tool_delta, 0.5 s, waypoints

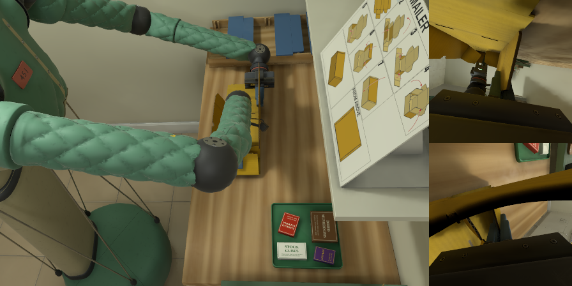R -44 1115 752, -5 75 -66, -5 -66 -75, 2. L 41 1091 1007, -6 28 -96, 100 0 -6, 3. Base. Camera 1161, -9 79 61, 99 12 0

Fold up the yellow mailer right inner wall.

R500516445511501499498 L500500502499498500497 B500500500
